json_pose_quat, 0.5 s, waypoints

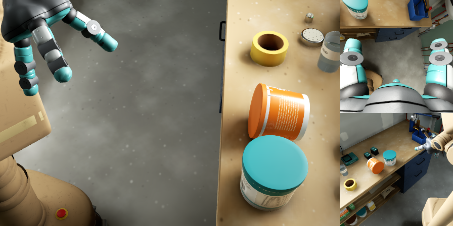R 428 168 1278, 69 6 -72, 16 -98 7, 133, tips 0 -80 120, 70 40 120, -70 40 120. Camera 864 17 1695, -50 39 -77, 62 79 0
{"arm": {"position": [0.428, 0.168, 1.278], "rotation": [0.003, 0.924, 0.089, 0.372], "gripper": 0.133, "thumb": [0.000, -0.080, 0.120], "index": [0.070, 0.040, 0.120], "middle": [-0.070, 0.040, 0.120]}}

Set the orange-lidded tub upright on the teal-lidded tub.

{"arm": {"position": [0.466, 0.287, 1.258], "rotation": [-0.010, 0.835, 0.371, 0.407]}}
